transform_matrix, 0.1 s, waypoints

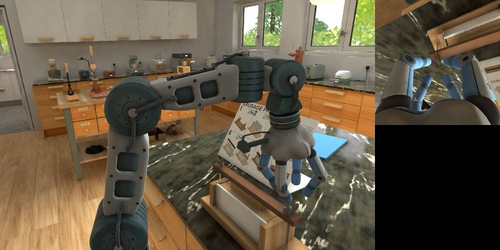R 3 -513 225, -7 -18 -98, 39 -91 14, 47, tips 0 -34 158, 33 0 157, 0 32 158, -32 0 158. Base. Camera -320 -61 553, 83 -46 -32, -50 -87 -3
matrix: 0.918 0.390 -0.068 0.003 0.373 -0.909 -0.185 -0.513 -0.134 0.145 -0.980 0.225; gripper: 0.047; thumb: 0.000 -0.034 0.158; index: 0.033 0.000 0.157; middle: 0.000 0.032 0.158; ring: -0.032 0.000 0.158
base: 0.000 0.000 0.000

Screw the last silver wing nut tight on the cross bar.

matrix: 0.865 0.470 -0.173 0.006 0.372 -0.834 -0.407 -0.488 -0.336 0.288 -0.897 0.255; gripper: 0.076; thumb: 0.000 -0.048 0.158; index: 0.047 0.000 0.157; middle: 0.000 0.047 0.158; ring: -0.047 0.000 0.157
